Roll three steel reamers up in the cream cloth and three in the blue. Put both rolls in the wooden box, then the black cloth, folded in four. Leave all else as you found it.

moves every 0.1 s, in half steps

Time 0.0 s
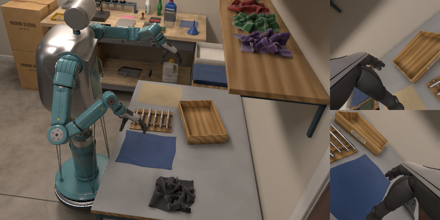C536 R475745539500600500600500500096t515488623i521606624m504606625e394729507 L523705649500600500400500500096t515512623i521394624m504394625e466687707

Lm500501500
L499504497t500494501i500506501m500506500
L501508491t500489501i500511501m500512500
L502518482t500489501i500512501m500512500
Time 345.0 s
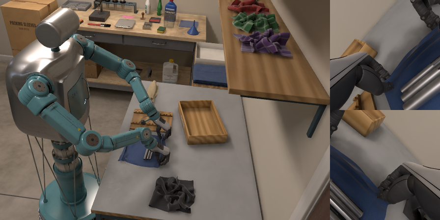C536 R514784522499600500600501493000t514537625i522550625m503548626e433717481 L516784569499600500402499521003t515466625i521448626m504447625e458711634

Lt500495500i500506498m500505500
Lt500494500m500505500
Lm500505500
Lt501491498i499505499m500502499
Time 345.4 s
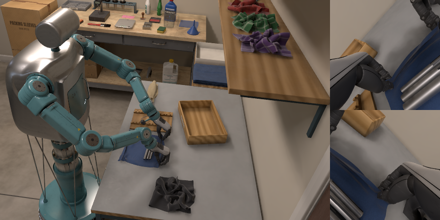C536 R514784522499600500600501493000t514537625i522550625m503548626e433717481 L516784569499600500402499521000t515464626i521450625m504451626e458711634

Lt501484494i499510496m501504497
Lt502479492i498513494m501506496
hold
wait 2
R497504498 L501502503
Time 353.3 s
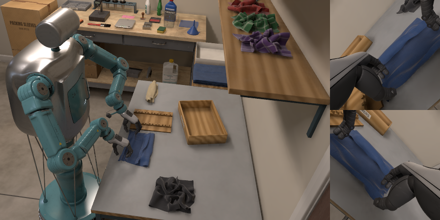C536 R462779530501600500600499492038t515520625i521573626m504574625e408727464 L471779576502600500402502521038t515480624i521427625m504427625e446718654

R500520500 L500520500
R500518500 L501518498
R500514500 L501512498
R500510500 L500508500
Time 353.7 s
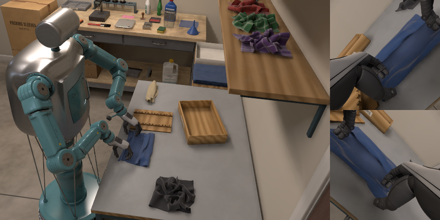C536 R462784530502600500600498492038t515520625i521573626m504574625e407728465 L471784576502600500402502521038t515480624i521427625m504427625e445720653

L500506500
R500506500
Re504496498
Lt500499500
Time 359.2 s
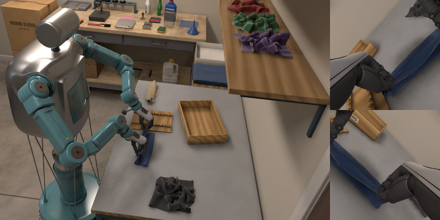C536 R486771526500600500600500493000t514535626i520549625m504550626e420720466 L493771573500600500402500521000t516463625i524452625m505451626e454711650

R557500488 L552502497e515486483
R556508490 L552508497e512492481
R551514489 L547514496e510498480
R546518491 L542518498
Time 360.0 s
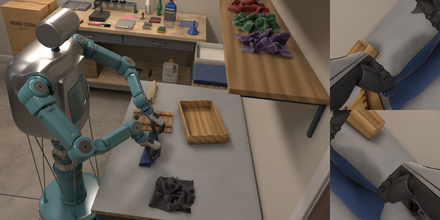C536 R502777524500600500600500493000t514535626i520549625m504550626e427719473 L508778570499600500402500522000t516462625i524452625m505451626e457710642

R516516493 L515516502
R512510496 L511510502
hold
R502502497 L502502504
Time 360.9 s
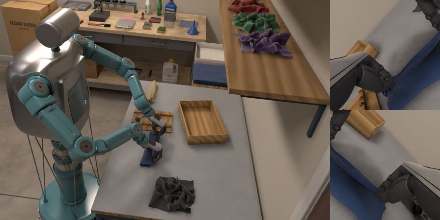C536 R504780524502600500600498493000t514535626i520549625m504550625e427720474 L510780570502600499402502521000t516462625i524452625m505450626e457712641

R507502497499502494500t501485499i501521501m500525501 L509502501t499517500i499477501m499479501
R509502496t500482500i500524500m500520500 L512502500499500497500t500520500i498477500m500479500
R512500500499500497500t500487500i500516499m500512499 L511500497499500497500t500514500i498483499
R513500498i500507499 L510500499499500497500t500505500i499493499
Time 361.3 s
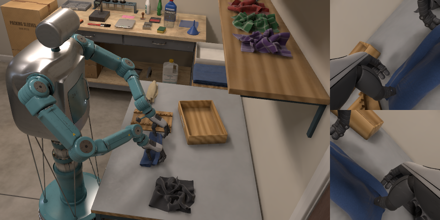C536 R506780523505600499600495492038t515520625i521573625m504573625e427720475 L512780570505600499402505521038t515480624i521428625m504427626e456712640

R511500497499500497500t500499500i500501500 L510500499499500497500t500501500i500498500
R510500499500500496500 L510500499499500497500
R510500499 L509502496499500497500
R510502499500500496500 L511502497499500494500
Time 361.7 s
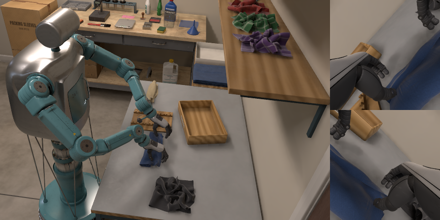C536 R509780523507600499599493493040t515519624i521574625m504574625e428720476 L515780570507600499403507521041t515481624i521426625m504425625e457712639

R510500499 L511502497
R509500501 L508500498
R509500501 L508500498
R507502500 L508500498
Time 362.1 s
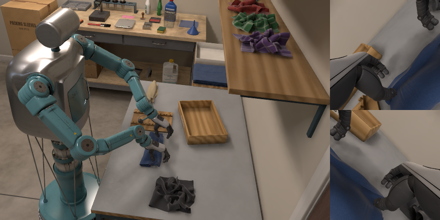C536 R511780523508600499599492493040t515519624i521574625m504574625e428720477 L517780569509600498403509521041t515481624i521426625m504425625e457713638

R506500499499500497500 L506500499
L503500499
R501500498500500500500
hold
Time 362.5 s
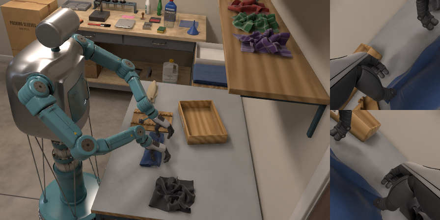C536 R512780523509600499599491493040t515519624i521574625m504574625e428720477 L517780569509600498403509521041t515481624i521426625m504425625e457712638

hold
R496492500t500498500i500503500m500503500 L496492502t500502500i500498500m500498500
R490484496501502503500t500492500i500508500m500508500 L492484505501498503500t500508500i500492500m500492500
R484480495501502506500t500490500i500509500m500509500e502486485 L489478507501498506500t500508500i500491500m500492500
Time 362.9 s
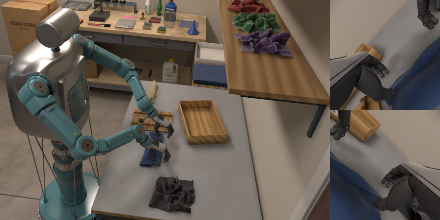C536 R511779522509600499599491492046t515517625i521578625m504578625e428719476 L517779570508600498402508521046t515484624i521423625m504422626e457712639

R480480495500502507500i500507500 L485480509501498506500t500506500i500494500
R474486496500504507500 L478486510501496506500
R467494496500504507500 L472494511501494506500e502494515
R460498496500506507500 L465498511500494507500
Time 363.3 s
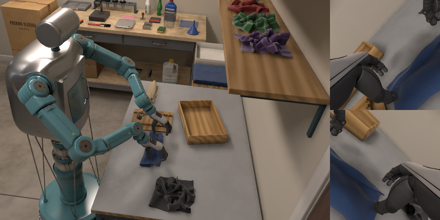C536 R505775521504600500599496490060t515509625i521584625m504584625e427718472 L512776572504600499402504518057t515489624i521417625m504417625e457710642

R457500494500506507500 L461498514500494507500
R459500498500504504500 L462500512501496506500
R466500498501504503500 L470500510502496504500
R475504499 L480502506
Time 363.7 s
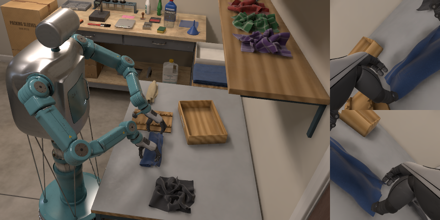C536 R496775521500600500599500486060t515509625i521584625m504584625e423720469 L504775574500600500401500514057t515489624i521417625m504417625e456711646

R484506499 L486506503
R487510502 L489512503
R489514503 L490514501
R492512502 L494512501
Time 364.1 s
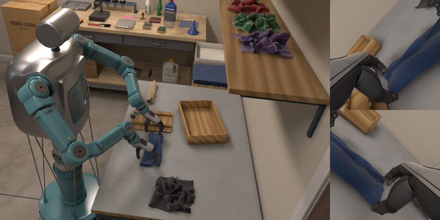C536 R493777521500600500599500486060t515509625i521584625m504584625e421721468 L502777575500600500401500514057t515489624i521417625m504417625e455712646

R496510500 L497508501
L497506501
hold
hold
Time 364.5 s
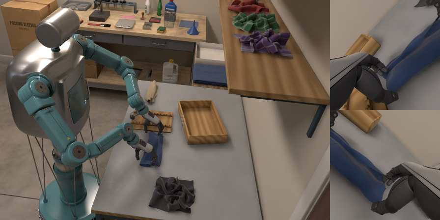C536 R493779521500600500599500486060t515509625i521584625m504584625e421721468 L501779575500600500401500514057t515489624i521417625m504417625e454713646

hold
R500502500 L500502500
R500506500 L500506500
R500512500 L500512500
R500516500 L500516500
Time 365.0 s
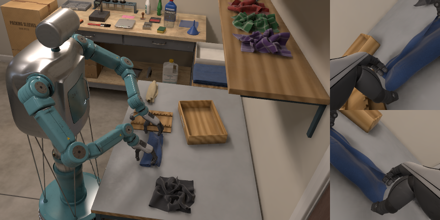C536 R493780521500600500599500486060t515509625i521584625m504584625e421722469 L501780575500600500401500514057t515489624i521417625m504417625e454713646

R500518500 L502518501
R500518500 L500518500
R502514501 L500514500
R502510501 L500510500
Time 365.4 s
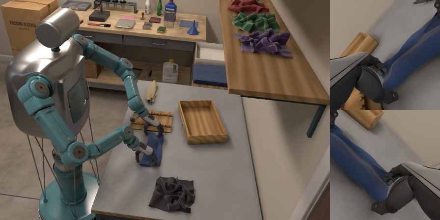C536 R493783521500600500599500486060t515509625i521584625m504584625e420723470 L501783575500600500401500514057t515489624i521417625m504417625e453715645

Lm500499500
hold
Rm501501501
hold
Rt500504500i500497500m500498501 Lt500497500i500503500m500502501
Rt500505500i500495500m500495500 Lt500495500i500505500m500505500
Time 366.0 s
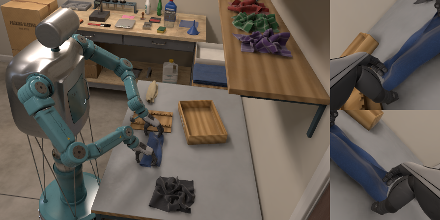C536 R493784521500600500599500486057t515511625i521583625m504583625e420723470 L502783575501600500401501514055t515488624i521418625m504418625e453715645

Rt500505500i500495500m500495500 Li500505500
Rt500504500i500495500m500495500 Lt500496500i500505500m500505500
Rt500504500i500495500m500495500 L497506501t500496500i500505500m500504501
Rt500504500i500495500m500495500 Lt500496500i500505500m500504501
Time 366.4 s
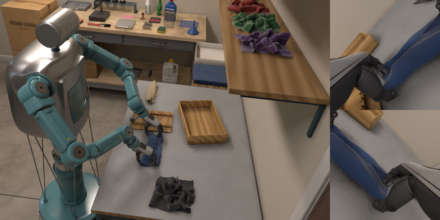C536 R493784521500600500599500486046t515516625i521577626m504577625e420723470 L502783575501600500401501514045t515483624i521423625m504424625e453715645

Rt500504500i500495500m500495500 Lt500496500i500505500m500505500
Rt500504500i500494500m500495500 Lt500496500i500505500m500505500
Rt500504500i500494500m500496500 Lt500496500i500505500m500505500
Rt500504500i500494500m500496501 Lt500496500i500505500m500504500
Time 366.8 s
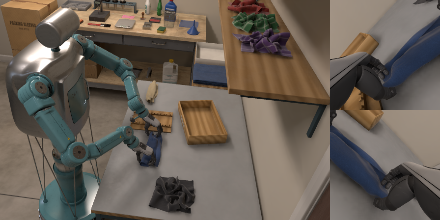C536 R493784521500600500599500486036t515520625i521571626m504571625e420723470 L502783575501600500401501514034t515479625i521428626m504430625e453715645

Rt500505500i500494500m500496501 Lt500495500i500505500m500504500
Rt500505500i500494500m500495500 Lt500495500i500506500m500504501
Rt500505500i500494500m500495500 Lt500495500i500506500m500504501
Rt500505500i500493500m500495500 Lt500495500i500506500m500504501
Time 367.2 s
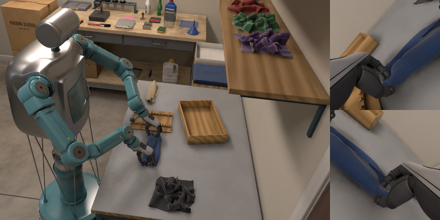C536 R493784521500600500599500486024t515526625i521564626m504565625e420723470 L502783575501600500401501514024t515473625i521434626m504435625e453715645

Rt500506499i500493499m500495500 Lt500495500i500507500m500505500
Rt500506500i500492499m500495500 Lt500495500i500507500m500505500
Rt500505500i500493499m500495500 Lt500494500i500508500m500506500
Rt500504500i500494500m500496500 Lt500494500i500509499m500505500
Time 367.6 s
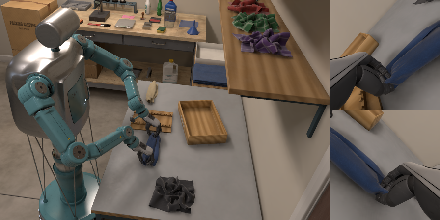C536 R493784521500600500599500486012t515531625i522558626m504558625e420723470 L502783575501600500401501514014t515469625i521440627m504441626e453715645

Rt500506499i500494499m500496500 Lt500493500i500509499m500505500
Rt500506499i499493499m500496500 Lt500492499i500504499m500506500
Rt500506500i499492499m500495500 Lt500496499m500506500
Rt500506500i499498499m500495500 Lm500507499
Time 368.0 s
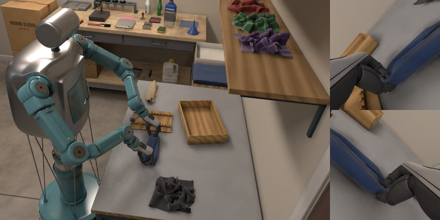C536 R493783521500600500599500486006t515533625i521555627m504553625e420723470 L502783575501600500401501514009t515468626i521443626m504445627e453715645

Rt500502500i500499499m500495500 Lt501483495i499512496m500505497
Rt500502499i500499499m500495500 Lt503470489i498519493m501508495
Rt500507498i500497499m500499499 Lt504462482i498524488m501510493
Rt501520494i499487495m500496497 Li499521489m501509495
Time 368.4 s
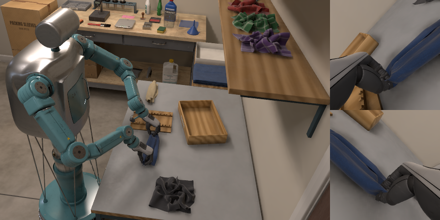C536 R493783521500600500599500486004t515532626i521552626m504551625e420723470 L501783575500600500401500514000t515463625i520448625m504449624e453715645

Rt503532488i498480491m500493495
Rt504539482i497476488m501489494
Li498521489
hold
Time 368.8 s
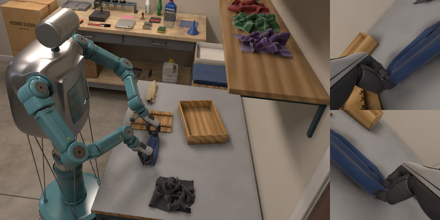C536 R493784521500600500599500485001t516534625i522550626m508550625e420723470 L501783575500600500401500514000t516462625i521448625m505448624e453715645

Rm498490494
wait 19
R501502498 L499504502
R501498498e505492496 L499502502
R501492498 L500496500
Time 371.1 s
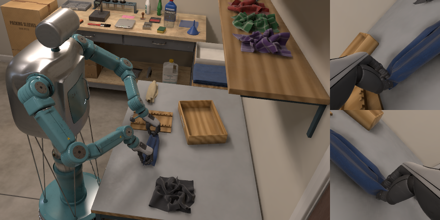C536 R493783521500600500599500486001t516534625i522551626m507551625e421722470 L501783575500600500401500514000t516462625i521448625m505448624e453715645

R500486500 L500488500
R500480500t504537482 L500482500
R501476498 L500478500e507486507
R501476498 L500476500e507484507
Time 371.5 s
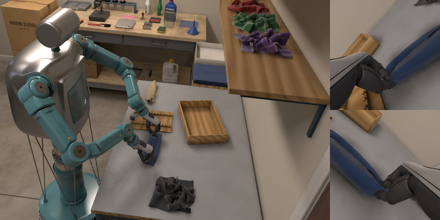C536 R493780521500600500599500486001t516534625i522550626m507551625e421721469 L501780575500600500401500514000t516462624i521448625m505448624e454713646

R501476498 L500476500
R500476500 L500478500
R500480500 L500482500
R500484500 L501486503
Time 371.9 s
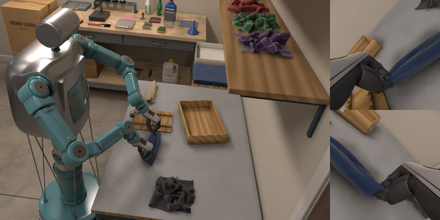C536 R493775521500600500599500485001t516534625i522550626m507551625e422720468 L501775575500600500401500514000t516462624i521448625m505448624e455711647

R500488500 L501490503
R500494500 L500494500
hold
hold
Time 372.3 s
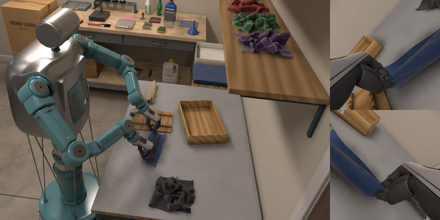C536 R493774521500600500599500486001t516534625i522550626m507551625e422719467 L501774575500600500401500514000t516462624i521448625m505448624e455711647

hold
hold
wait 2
R500494500 L500496500
R500490500 L500490500
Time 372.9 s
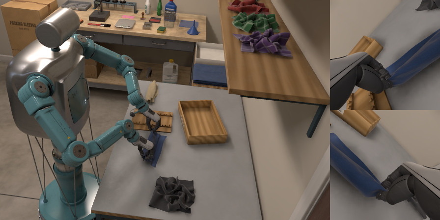C536 R493774521500600500599500486001t516534625i522550626m507551625e422719467 L501774575500600500401500514000t516462624i521448625m505448624e455711647

R500482500 L499482502
R498474499 L499476502
R500468500 L500468500
R500464500 L500462500
